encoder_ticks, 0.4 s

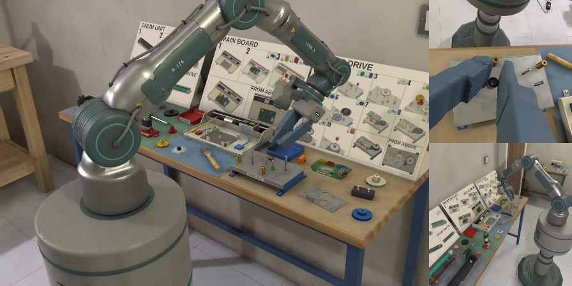R joints 42 51 82 4 92 1, 395 -302 122, -48 51 -71, 70 71 4, 12. Torso joints 219. Base. Camera -778 -559 741, 83 31 -46, 33 -94 -6
2521,2623,2976,2092,3096,2057,12,219,0,0,2048

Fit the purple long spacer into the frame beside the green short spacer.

2533,2650,2950,2068,3096,2042,9,219,0,0,2048
